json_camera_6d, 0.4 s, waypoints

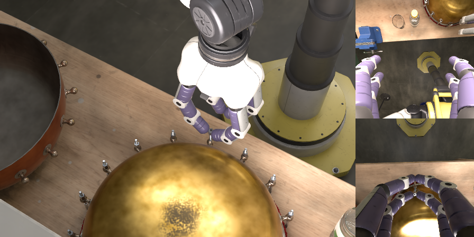R 82 0 1122, 2 50 87, 85 45 -28, 0, tips 30 -9 235, 29 13 235, -29 16 234, -29 -16 234. L 437 -88 840, 3 49 87, -81 -50 31, 202, tips 29 117 235, 29 -117 235, -29 -117 235, -29 117 235. Camera 1101, -3 -49 -87
{"right": {"position": [0.082, 0.000, 1.122], "rotation": [0.527, -0.744, 0.410, 0.850, 0.447, -0.279], "gripper": 0.000, "thumb": [0.030, -0.009, 0.235], "index": [0.029, 0.013, 0.235], "middle": [-0.029, 0.016, 0.234], "ring": [-0.029, -0.016, 0.234]}, "left": {"position": [0.437, -0.088, 0.840], "rotation": [-0.582, 0.717, -0.384, -0.813, -0.496, 0.306], "gripper": 0.202, "thumb": [0.029, 0.117, 0.235], "index": [0.029, -0.117, 0.235], "middle": [-0.029, -0.117, 0.235], "ring": [-0.029, 0.117, 0.235]}}

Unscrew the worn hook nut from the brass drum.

{"right": {"position": [0.066, -0.004, 1.124], "rotation": [-0.047, -0.867, 0.496, 0.998, -0.057, -0.005], "gripper": 0.000, "thumb": [0.030, -0.007, 0.234], "index": [0.029, 0.009, 0.233], "middle": [-0.029, 0.013, 0.233], "ring": [-0.029, -0.013, 0.233]}, "left": {"position": [0.437, -0.088, 0.840], "rotation": [-0.581, 0.718, -0.383, -0.813, -0.495, 0.307], "gripper": 0.202, "thumb": [0.029, 0.117, 0.235], "index": [0.029, -0.117, 0.235], "middle": [-0.029, -0.117, 0.235], "ring": [-0.029, 0.117, 0.235]}}
